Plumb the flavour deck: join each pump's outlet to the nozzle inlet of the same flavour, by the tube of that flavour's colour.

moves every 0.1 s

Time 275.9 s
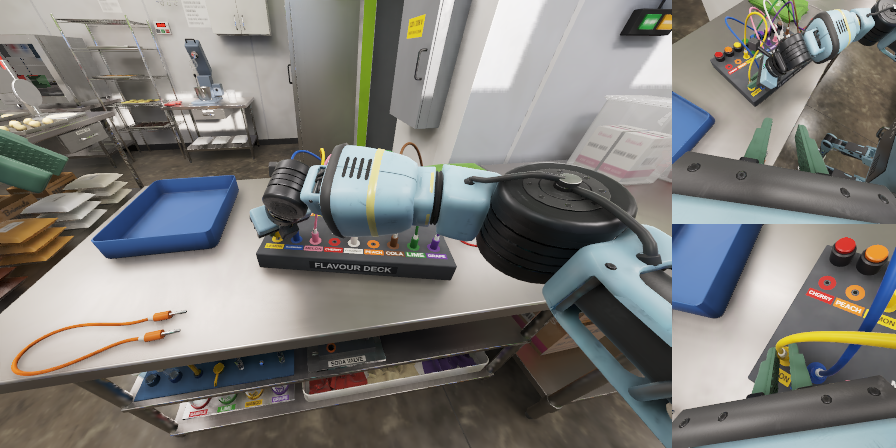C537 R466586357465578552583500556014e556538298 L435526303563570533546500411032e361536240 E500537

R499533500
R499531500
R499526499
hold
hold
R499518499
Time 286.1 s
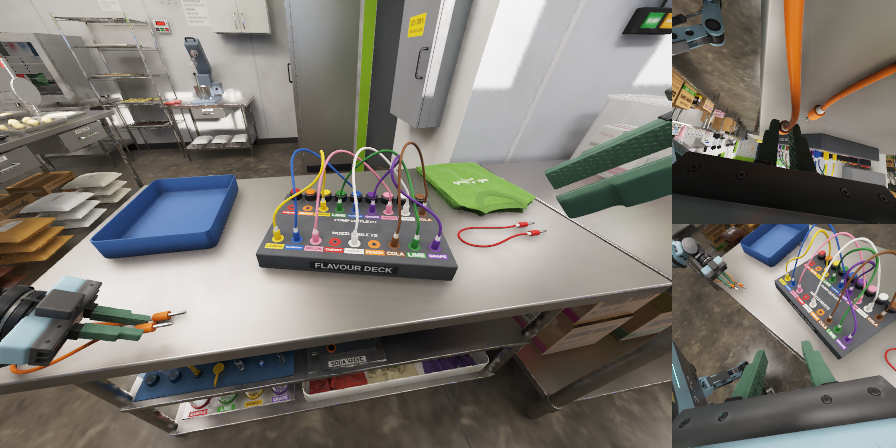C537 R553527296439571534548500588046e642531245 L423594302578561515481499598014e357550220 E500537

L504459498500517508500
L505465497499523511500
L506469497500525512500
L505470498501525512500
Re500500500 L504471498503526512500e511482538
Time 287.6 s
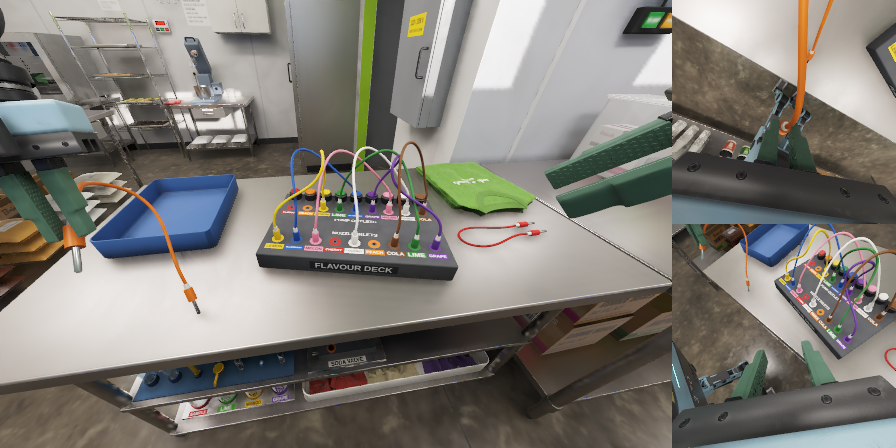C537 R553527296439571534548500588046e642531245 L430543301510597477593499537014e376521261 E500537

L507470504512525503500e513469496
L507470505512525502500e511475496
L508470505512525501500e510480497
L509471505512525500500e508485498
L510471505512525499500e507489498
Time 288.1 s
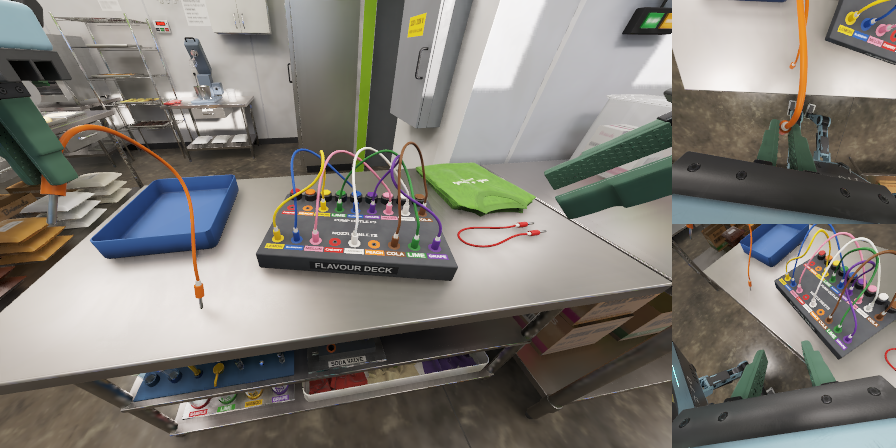C537 R553527296439571534548500588046e642531245 L434527304501600498600499490014e382508260 E500537

L513471505512525498500e507490499
L519473506512525497500
L528477508512525495500
L537483509511524495500
L542488510509523494500
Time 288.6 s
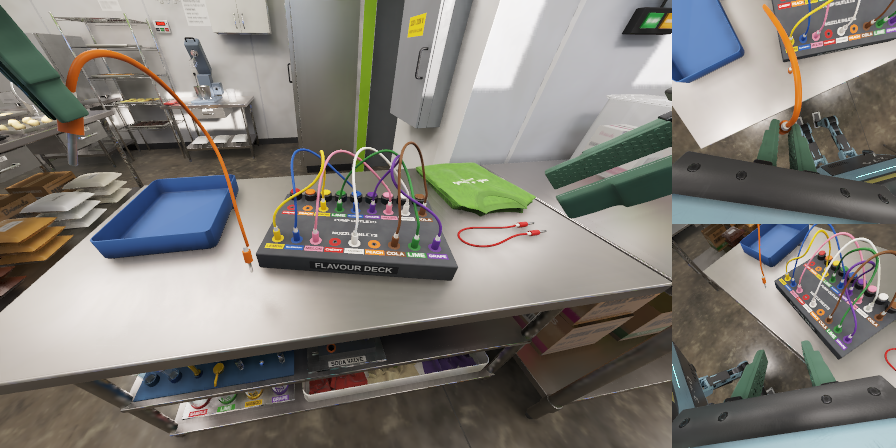C537 R553527296439571534548500588046e643531245 L447514307511598517584500446014e388503262 E500537

L544490510508521494500e516495512
L541492509507519494500e516495511
L538492507506517494500e515497511
L534493506505514494500
L530494505504513494500
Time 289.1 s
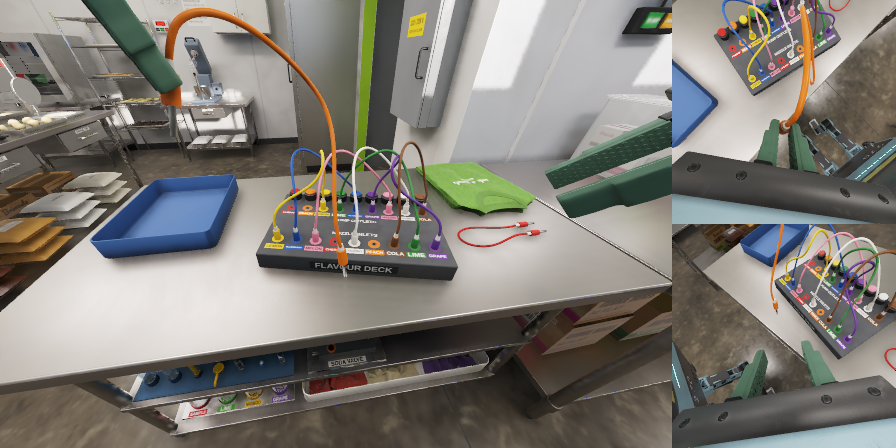C537 R553527296439571534548500588046e642531245 L467509311527594522563500422014e397501269 E500537

L525495505503511495500
L521496504503510496500
L518497503503508497500
L513498502502506498500
L507498501501503498500
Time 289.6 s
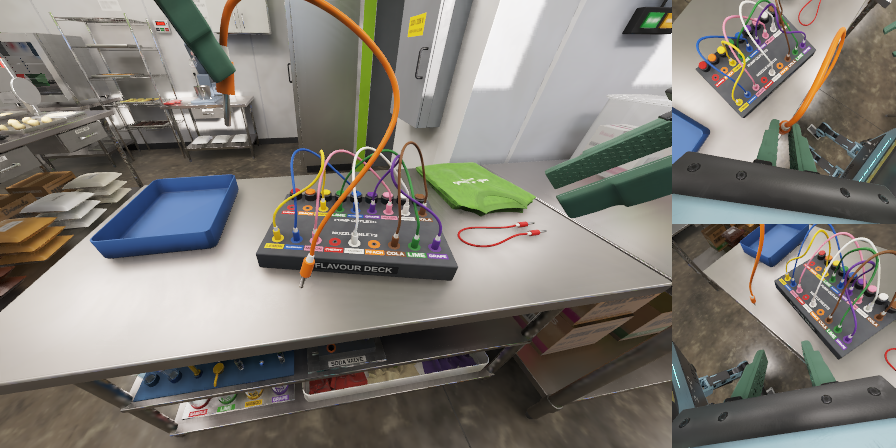C537 R553527296439571534548500588046e642531245 L479507313538590521547501412014e402502273 E500537

hold
hold
hold
hold
hold
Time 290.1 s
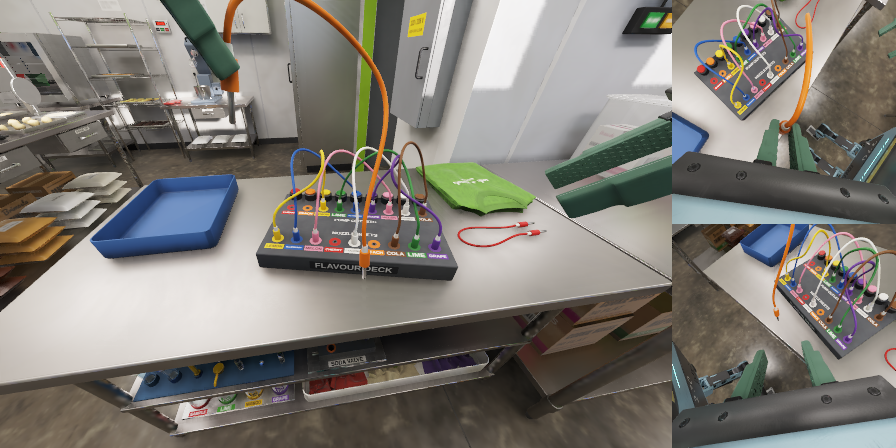C537 R553527296439571534548500588046e642531245 L480507313539590521546501411014e402502274 E500537

L500500500
R501500500
hold
hold
hold
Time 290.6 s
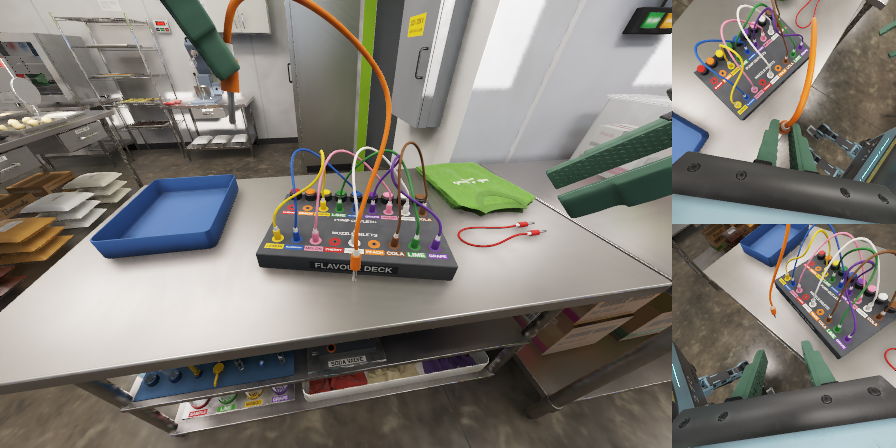C537 R553527296439571534548500588046e643531244 L480507313539590521546501411014e402502274 E500537

hold
hold
hold
hold
hold
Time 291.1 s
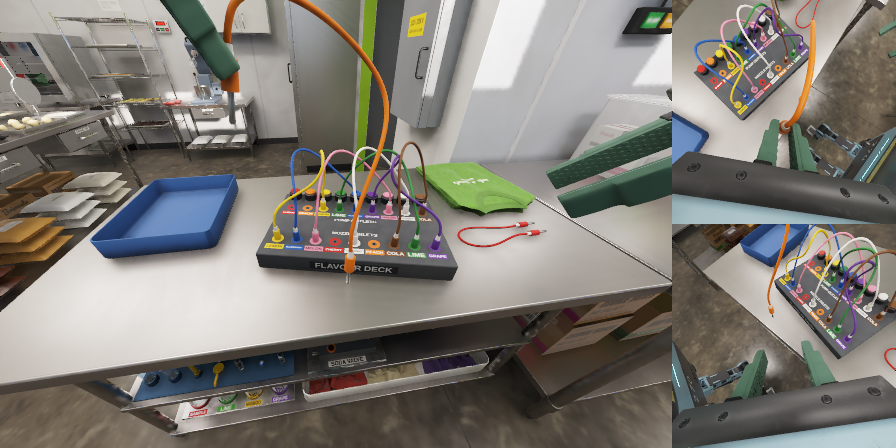C537 R553527296439571534548500588046e643531244 L480507313539590521546501411014e402502274 E500537

hold
hold
hold
hold
hold
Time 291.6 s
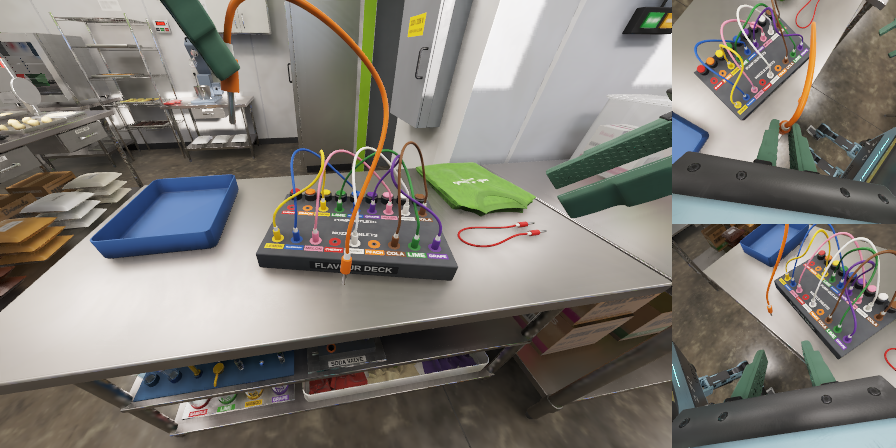C537 R553527296439571534548500588046e643531244 L480507313539590521546501411014e402502274 E500537

hold
hold
hold
hold
hold
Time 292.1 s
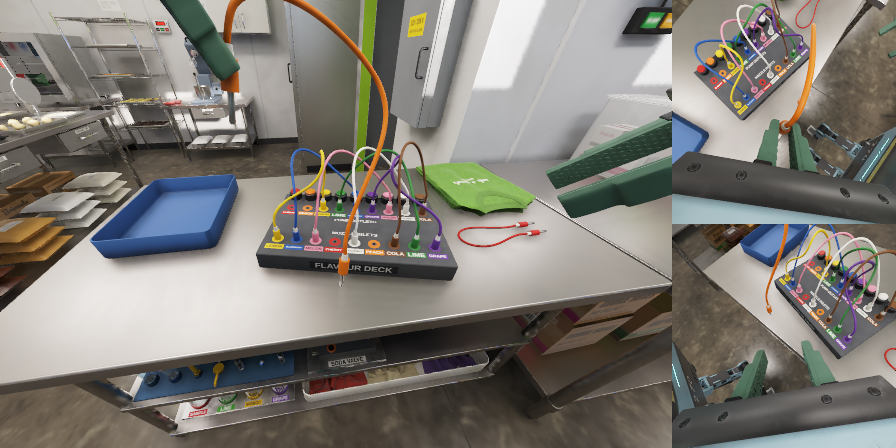C537 R553527296439571534548500588046e643531244 L480507313539590521546501411014e402502274 E500537

hold
hold
hold
hold
hold
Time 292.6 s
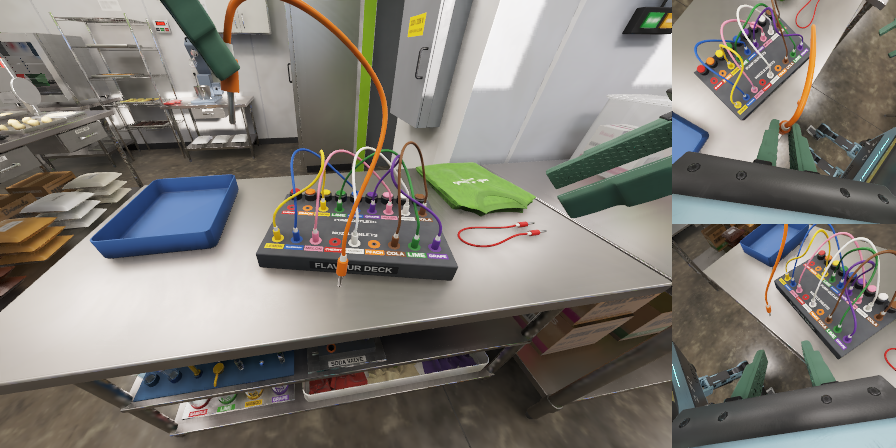C537 R553527296439571534548500588046e643531244 L480507313539590521546501411014e402502274 E500537

hold
hold
hold
hold
hold
hold
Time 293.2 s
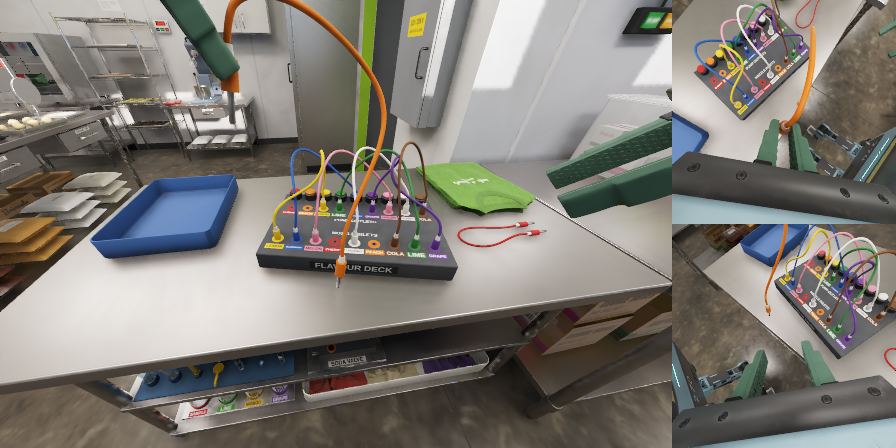C537 R553527296439571534548500588046e643531244 L480507313539590521546501411014e402502274 E500537

hold
hold
R492510501499500500500
R483520502498500500500
R476527503497501500500
R472531504496501499500
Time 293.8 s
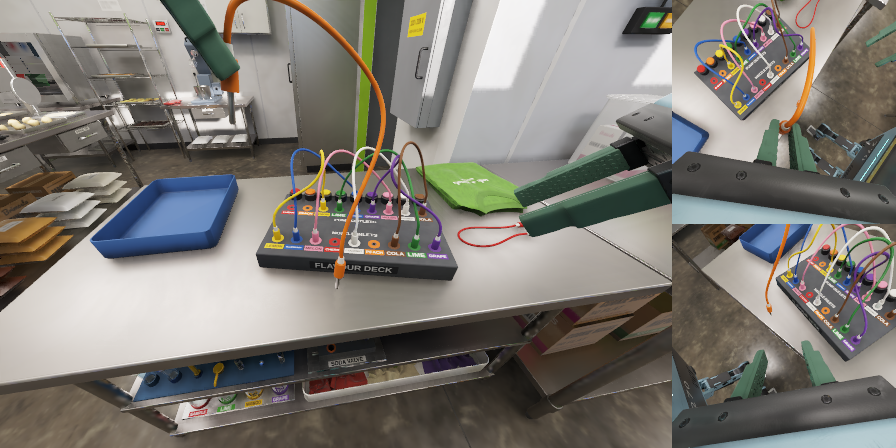C537 R549532297439572532548502588046e641532248 L480507313539590521546501411014e402502274 E500537

R469534504495500499500
R468535503495500500500e488499522
R469536504496501500500e488499521
R469536504496501499500
R469534505496500499500
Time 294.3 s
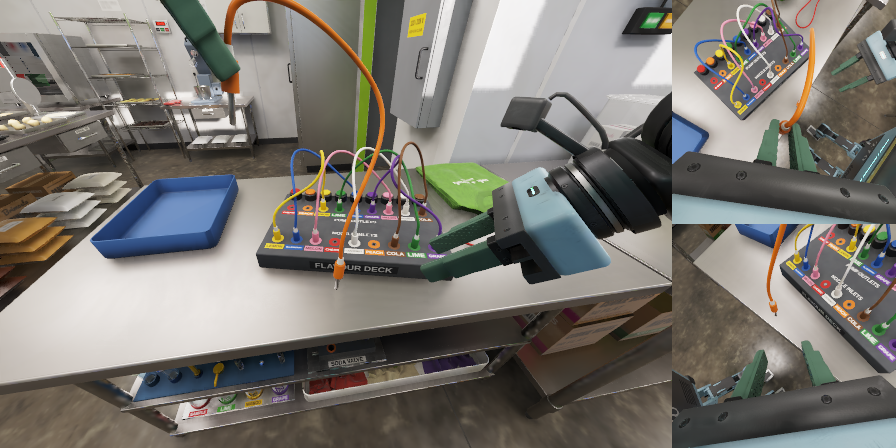C537 R530553299440576526550509586046e634532261 L480507313539590521546501411014e402502274 E500537

R470531506496500500500
R473525507497501500500
R477520507497501500500
R481515507
R485511507499500500500e487498512
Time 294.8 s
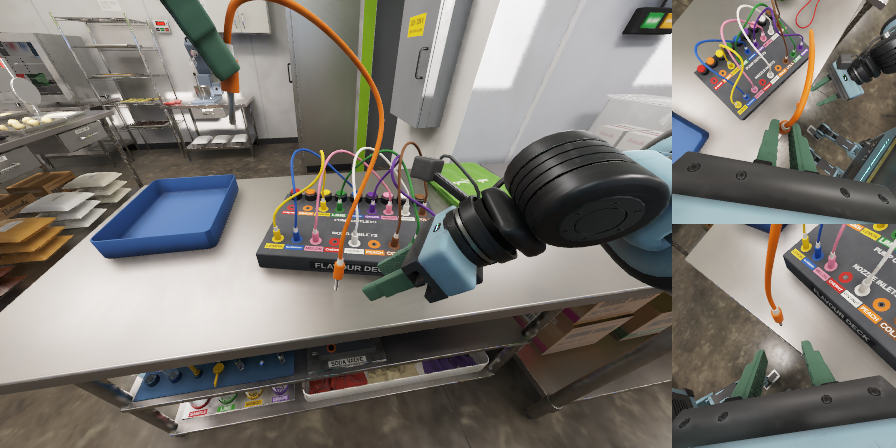C537 R517566303441578522550514585046e624535274 L480507313539590521546501411014e402502274 E500537

R492506504e493497506
Re498498501
hold
hold
R490500505499500501500
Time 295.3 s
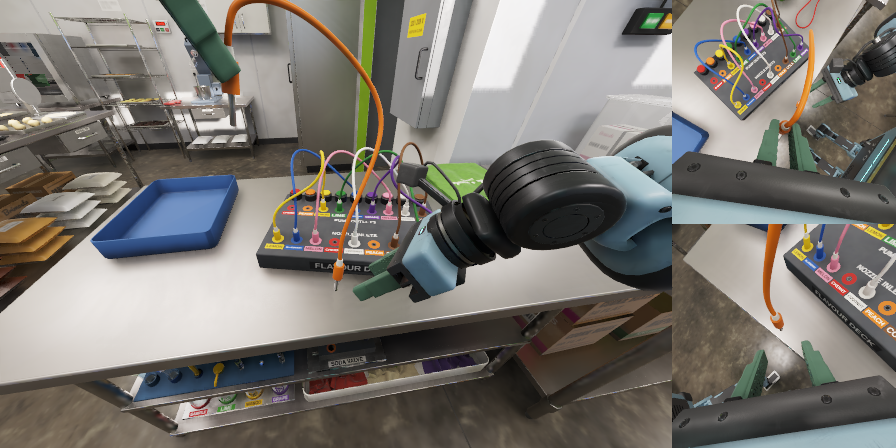C537 R514568304441578521550515585046e622534275 L480507313539590521546501411014e402502274 E500537

R481500510499501502500
R480501511
R483501509500500501500
R487500508500500501500
R490499506
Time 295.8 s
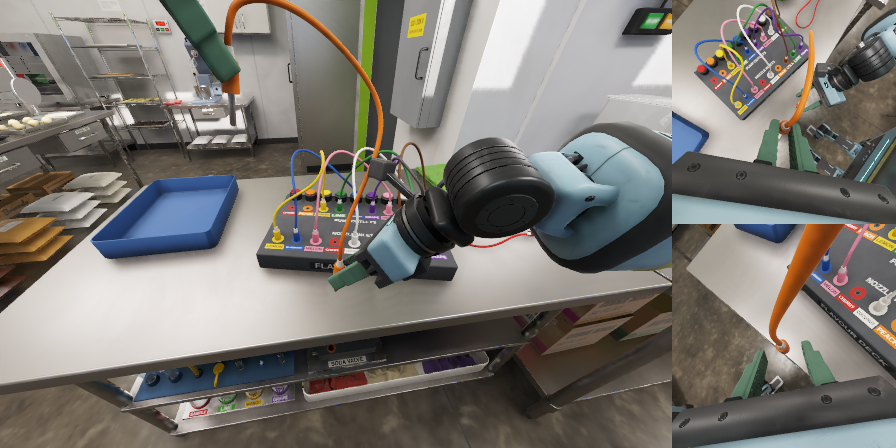C537 R505569309439577521550517585046e614534282 L480507313539590521546501411014e402502274 E500537

R494499503
hold
hold
hold
R500500500500500500460
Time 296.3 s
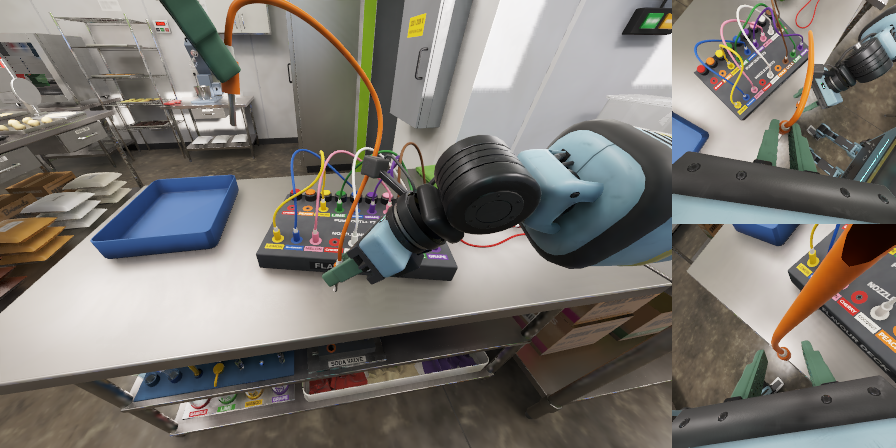C537 R503568310439576521550517585046e613534283 L480507313539590521546501411014e402502274 E500537

R500500500500500500460
R500500500500500500460
R500500500500500500471
hold
hold
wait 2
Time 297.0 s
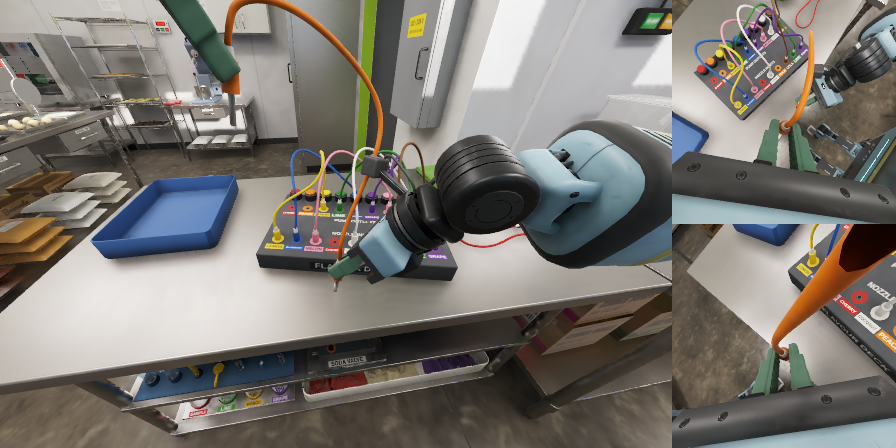C537 R503568310439576521550517585014e613534283 L480507313539590521546501411014e402502274 E500537

R504499503500503500500 L496509510500499499500
R509498507501505499500 L492520520501498498500
R511498509501506498500 L489528528502498496500e485519503
R511497510501507498500 L486531533502497496500e484521502
R512496510501508498500 L485534535502497496500e485524504
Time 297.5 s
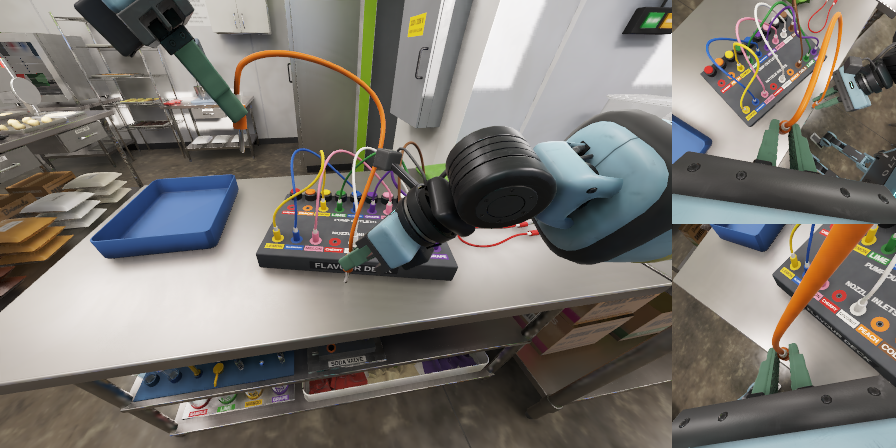C537 R508567314443578528559515579014e615533281 L475520326543587524549500413014e397509275 E500537

R514496511501508497500 L485536536503496496500e486526505
R515496512501509497500 L485536537503496496500e488524504
R516496513501509497500 L486535537502497496500e492523505
R515496513501509497500 L488533538502498497500e497521507
R515496514501510497500 L489533541502498497500e502519510
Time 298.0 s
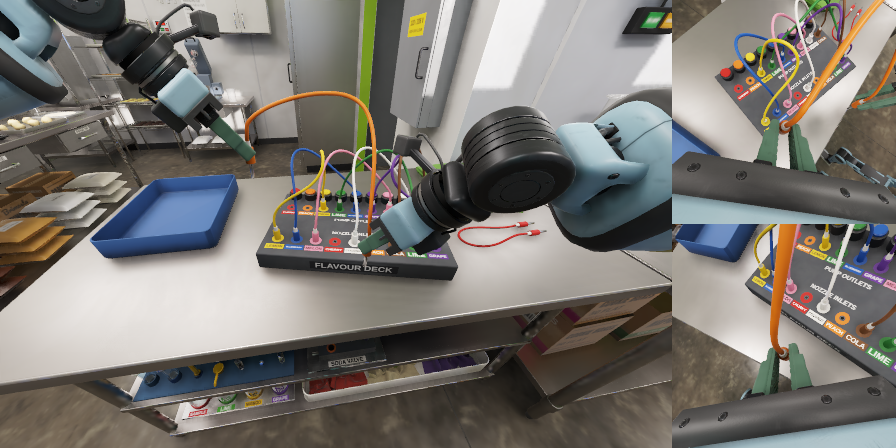C537 R516565320452580537571510570014e617530279 L468537344547583530554500416014e392522279 E500537

R513495514501509498500 L490532543
R511496513501508498500 L491531543501498499500
R509496513501508498500 L493530543
R508495513501508498500 L494530544501499499500
R506495512501507498500e494491501 L495531544
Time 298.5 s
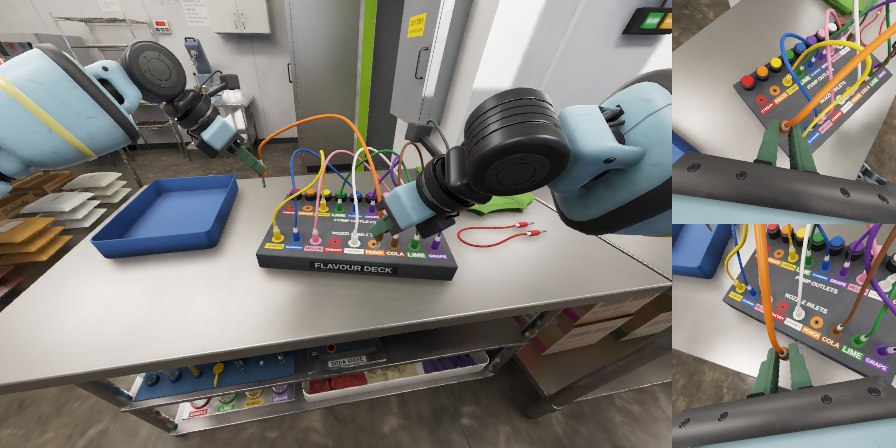C537 R521562327462581545582506558014e616527279 L464554368548581532556500417014e400532287 E500537

R505496512501507498500 L499530542
R505496511501506498500 L513528535501499500500
R505496510501506498500 L527526526
R504496509501505498500 L534522518e535506512
R503497509501504499500 L534519512e531505509
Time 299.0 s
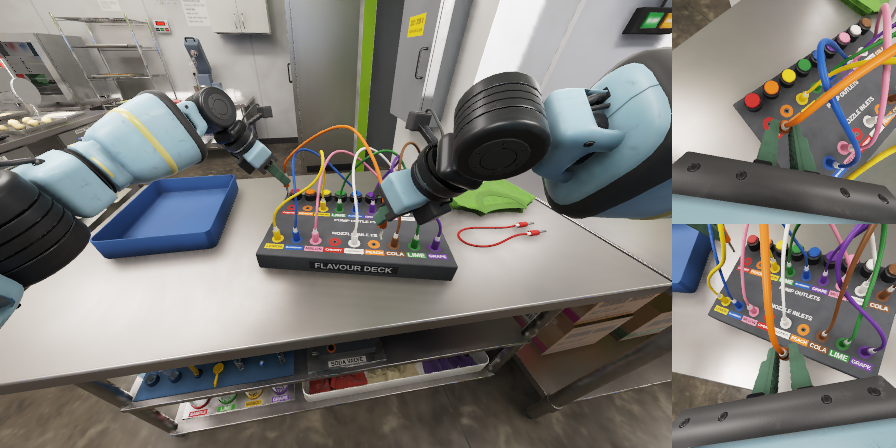C537 R524560333471581550588502548014e613524279 L472569385548581533556500417014e419538296 E500537

R502497508501504499500 L528518509e527507507
R502497507501504499500 L523519509e526508506
R502496507501504499500 L517515509
R502500505500503499500 L512514507
R501498503 L507505504
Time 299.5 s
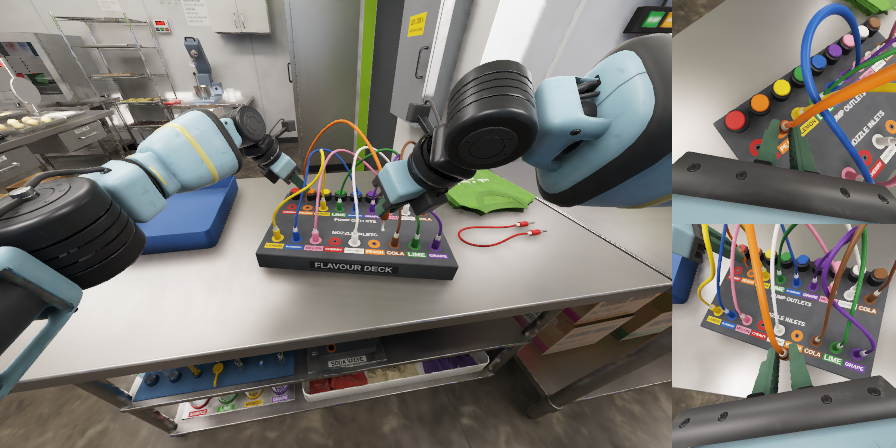C537 R525558337476581553591500542014e611522280 L484578390548581533556500417014e433541299 E500537

hold
hold
L499500500
L499501500
L500504500
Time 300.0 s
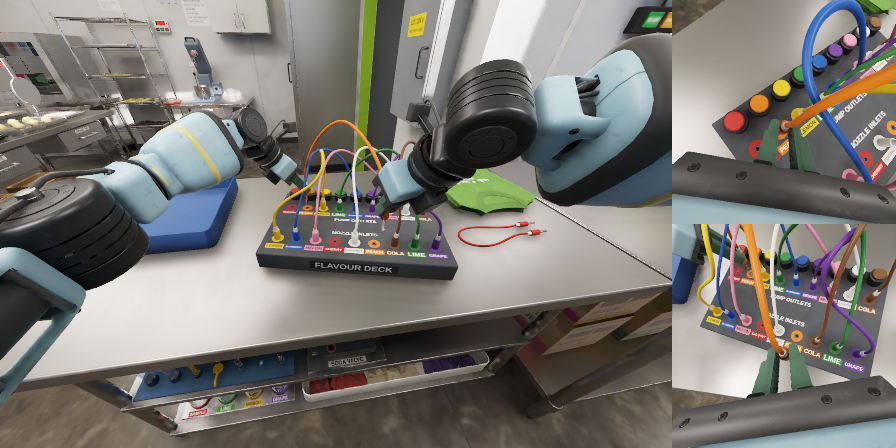C537 R525558337476581553591500542014e611522280 L484578390548581533556500417014e433542299 E500537

L500507501
L500507501
L500506501
L500507500
L500508500
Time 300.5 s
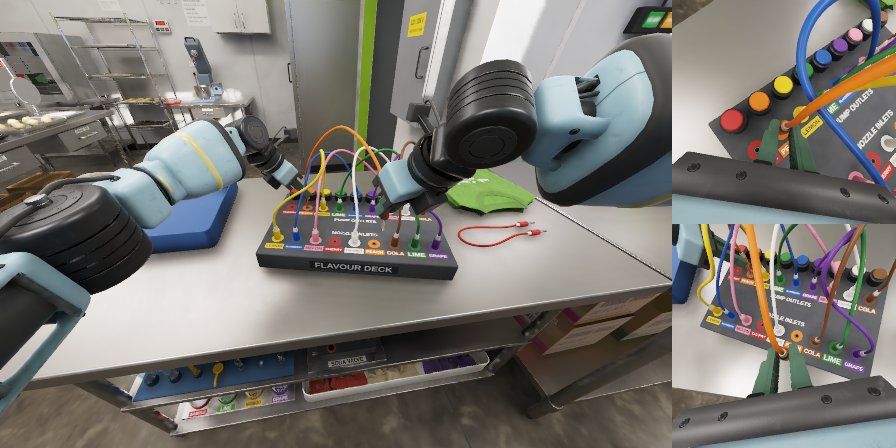C537 R525558337476581553591500542014e611522280 L484582390548581533556500417014e433544299 E500537

L499508500
L500507500
L499506500
L500502500
hold
hold
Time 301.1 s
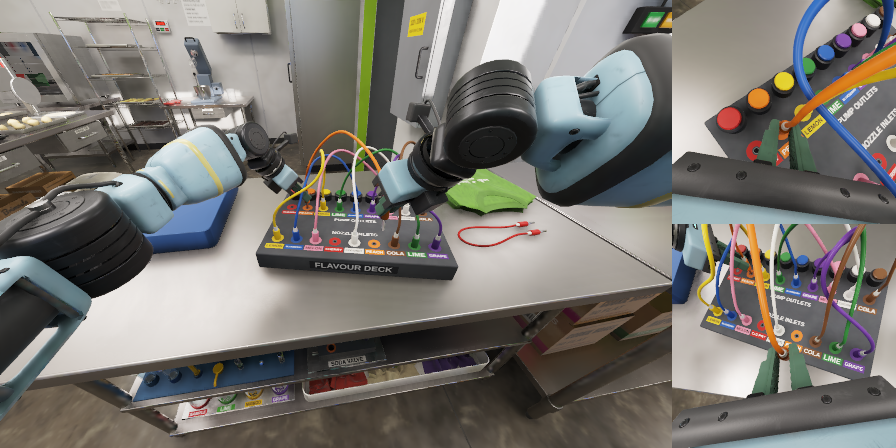C537 R525558337476581553591500542014e611522280 L484585390549581533556500417014e433546299 E500537

L500507500
L500513500
L499519500
L499524501
L499524501
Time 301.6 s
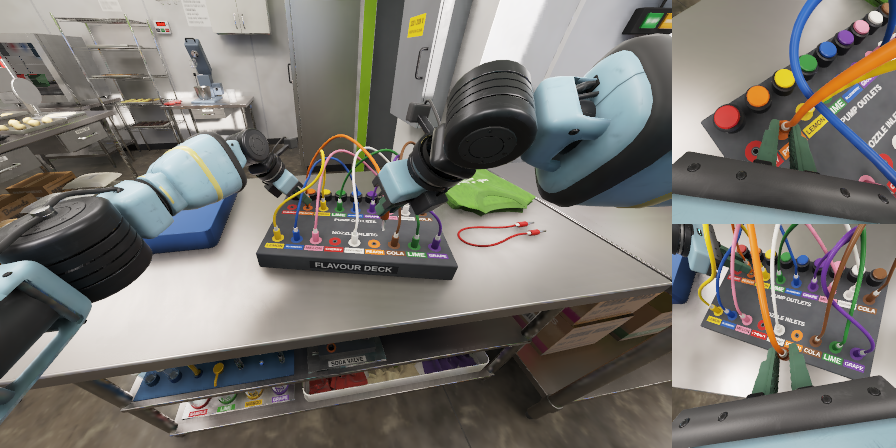C537 R525558337476581553591500542014e611522281 L484587391550580534556500417014e432548299 E500537

L500530501
L500533501
L499534500
L499529500
hold
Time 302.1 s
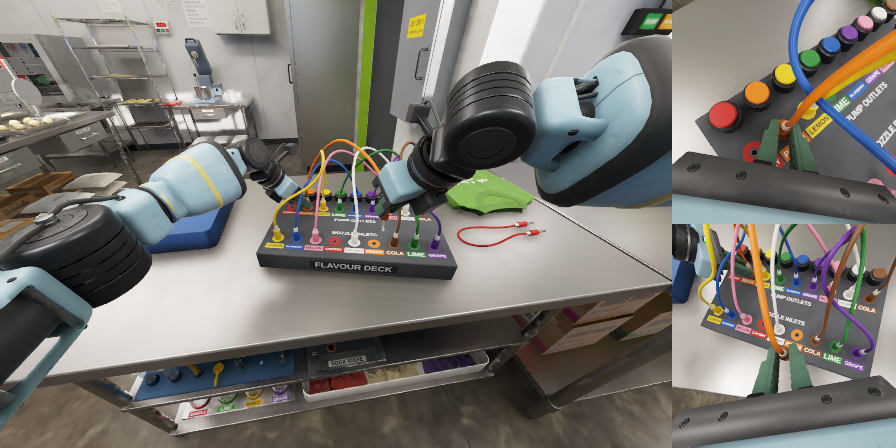C537 R525558337476581553591500542014e611522281 L484591391551578536556501417015e430550300 E500537

hold
L499517500
L499510500
L499504500
L500500500
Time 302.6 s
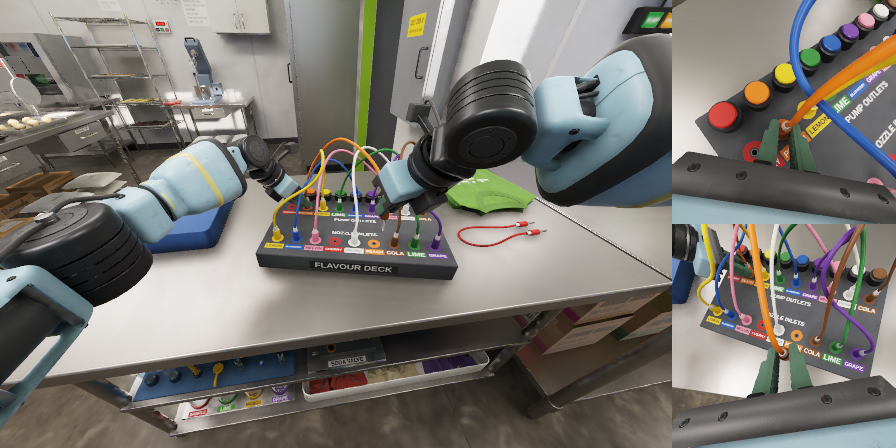C537 R525558337476581553591500542014e611522281 L484590390550579534556500417014e431549299 E500537

L500499500
hold
hold
L499499500500500500518
hold
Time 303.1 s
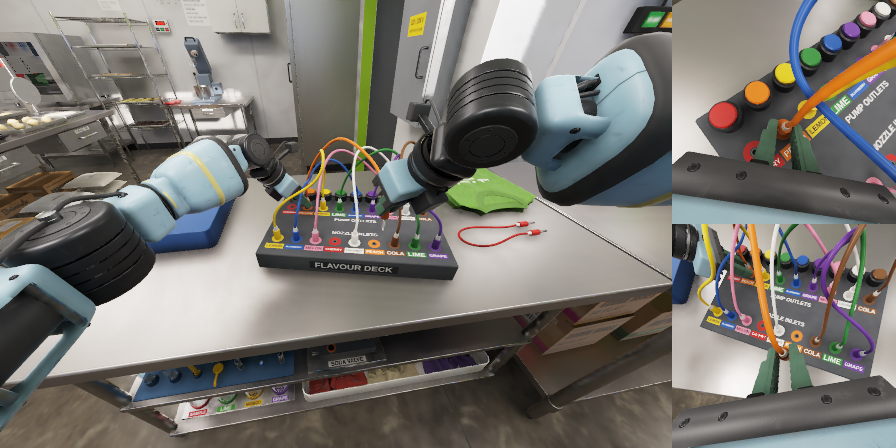C537 R525558337476581553591500542014e611522280 L484590390549580533556500417026e432549299 E500537

hold
hold
hold
hold
L497494498
L492484494e485488499
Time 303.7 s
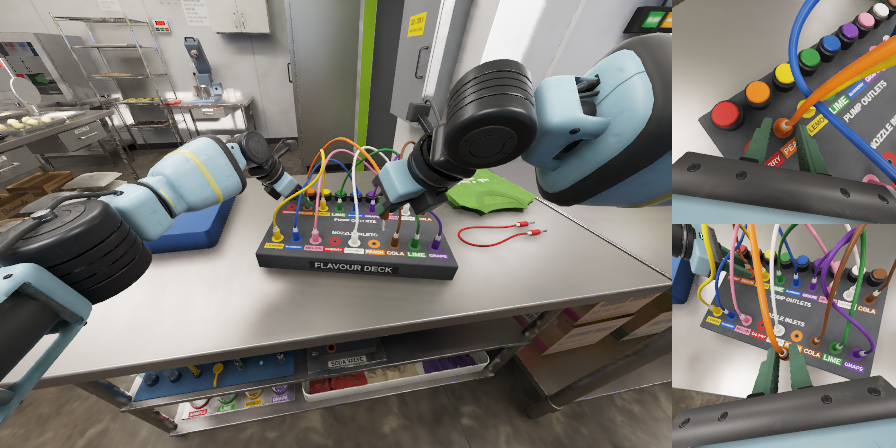C537 R525558337476581553591500542014e611522280 L483588389549581533556500417032e431548299 E500537

R499502500500501500500 L486472491
R499505501500503500500 L482463489
R499508501500504500500 L476462489
R499508502501505500500 L469461491
R499509502500505500500 L466464488
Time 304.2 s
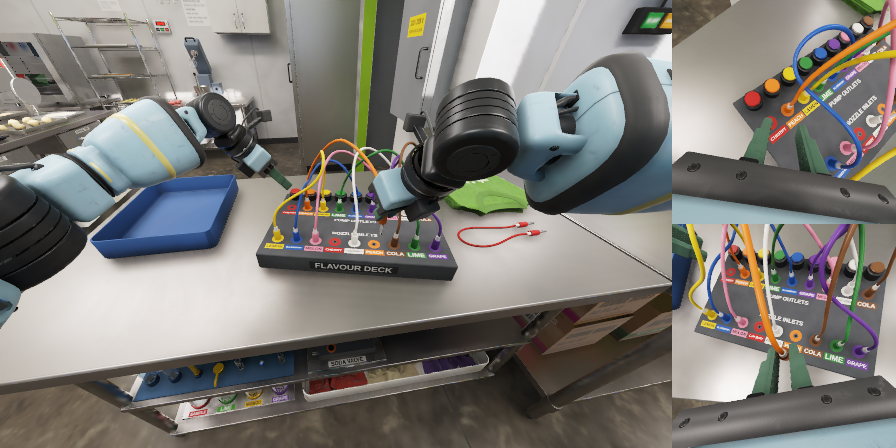C537 R525562338479581555594500535014e610523282 L470569384549581534556500417032e417540296 E500537

R499510502500506500500 L469467480
R499511503500506500500 L479470470e462484481
R499511504500506500500 L493470461
R500511505500506500500 L504470457500501499500
R500512505501506500500 L508470456
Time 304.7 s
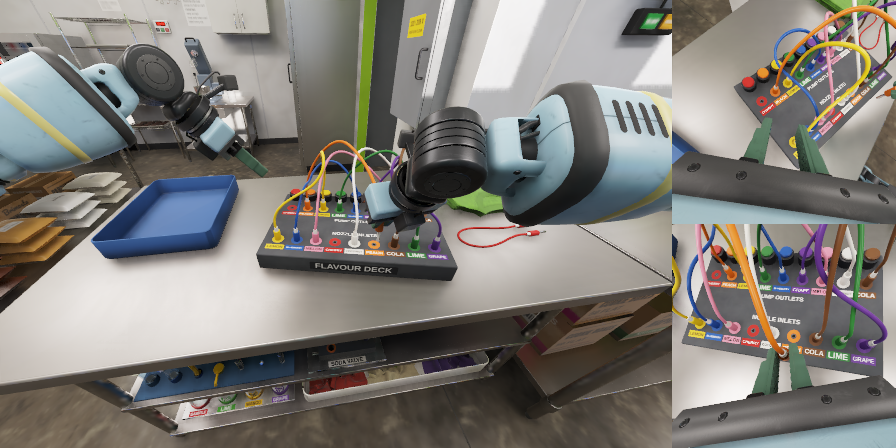C537 R524568340486581556597500525014e606525284 L464553366550580534556500417032e398532286 E500537

R500511507501505500500 L508470456500501499500
R500509508500504500500e494501503 L507470455e480485481
R500508508500503500500 L504473454500501499500e480485479
R501507508500502500500 L501476452501502498500
R501506508500502500500 L496480451501503497500
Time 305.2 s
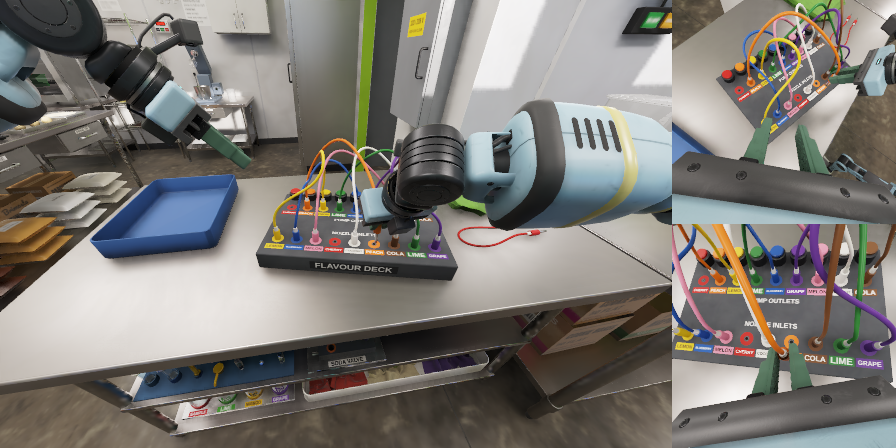C537 R524572344489581557598500519014e604526286 L466539343551579534555501416032e386525275 E500537

R500505508 L492483450501503497500
R500505507500501500500 L489487450501503497500
R501504507 L488488450501504497500e475502469
R500504507 L489488451501504496500
R500503507 L489488455501503496500
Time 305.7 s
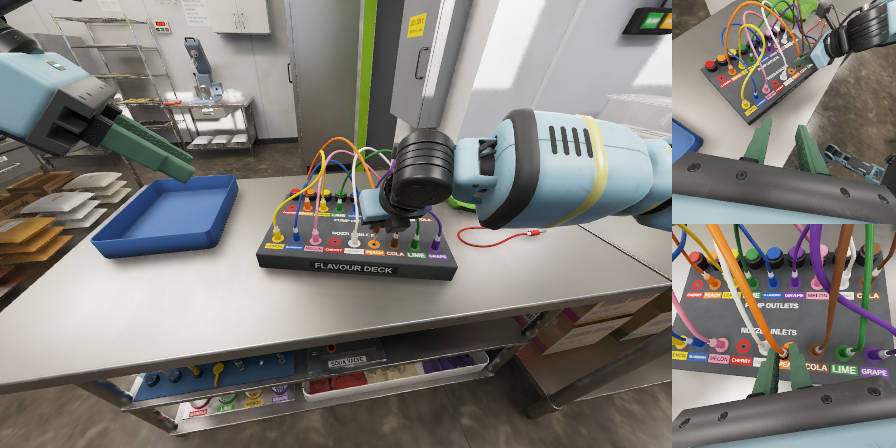C537 R525575348490581557599500517014e602528287 L459530313558574533550500413032e372527259 E500537

R501503506500501500500 L490491461501503497500
R501503505 L492492466501503498500
R501503505 L494493472501502498500
R501502505 L495494478
L497497486500501499500
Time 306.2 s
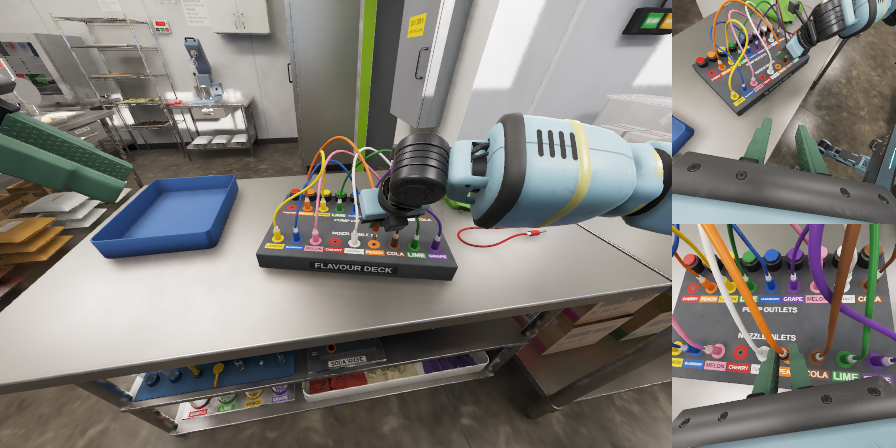C537 R525577351491581557599500516014e601529288 L455527298562571533547500412032e366530248 E500537

R500501501 L499499494
hold
hold
hold
R501503500
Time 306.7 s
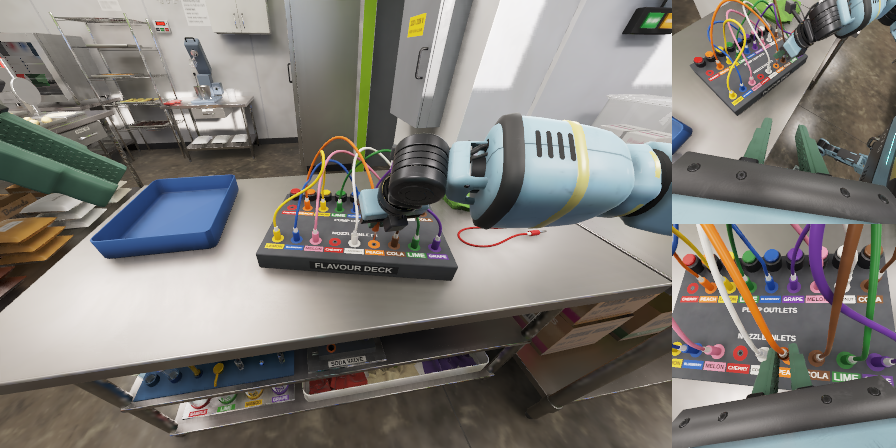C537 R525577351491581557599500516014e601529288 L455526297562571533546500411032e365531247 E500537

R501506501
R501507501
R500506500
R500507500
R500508500
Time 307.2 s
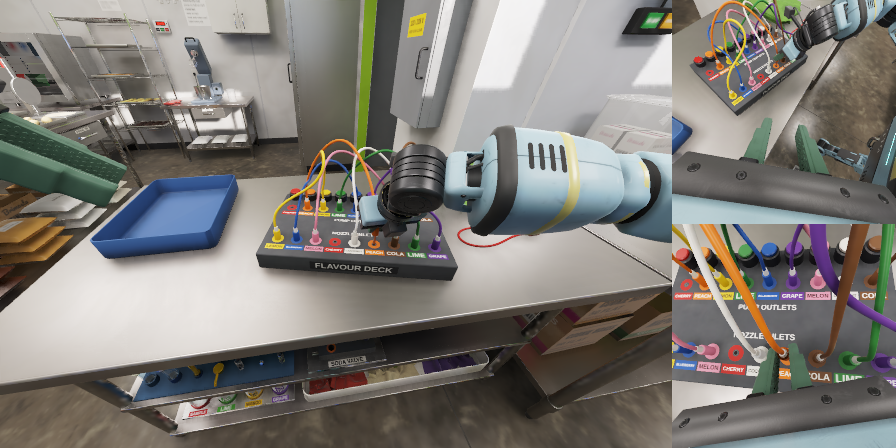C537 R525581352491581557599500516014e602531289 L455527297562571533546500411032e365531248 E500537

R500508500
R500507500e500500500
R500505499
hold
hold
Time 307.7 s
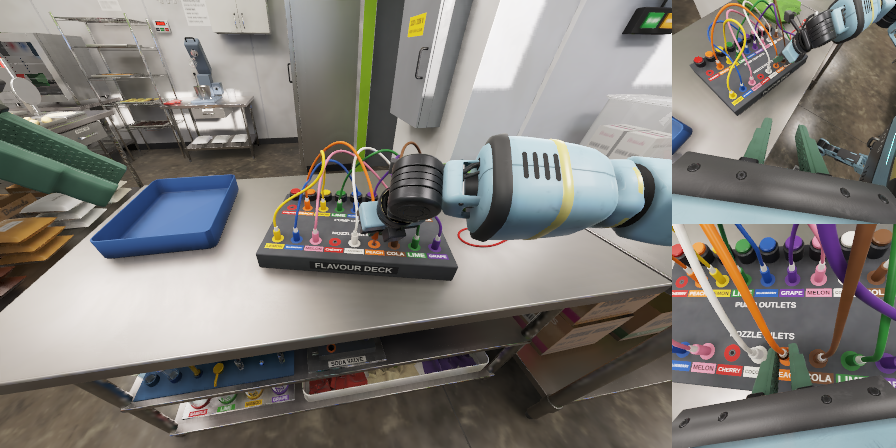C537 R525583352491581558599500516014e602532289 L455526297562571533546500411032e365531247 E500537

R500507499
R500513499
R500518499
R500523499
R500524499
